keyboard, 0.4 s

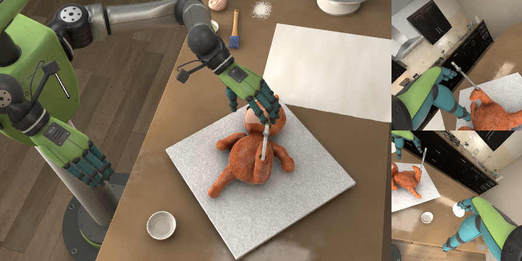R -293 762 415, 0 100 0, 88 0 -48, 96, tips 15 -12 123, 21 106 124, 4 106 125, -13 107 122, -28 104 102. L 72 872 588, 25 94 -23, -69 34 64, 96, tips 15 12 123, 21 -106 124, 4 -107 125, -12 -107 122, -28 -104 102. Camera 1183, -7 84 53, 100 8 0

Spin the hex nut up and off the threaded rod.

L> a6 f1 s6
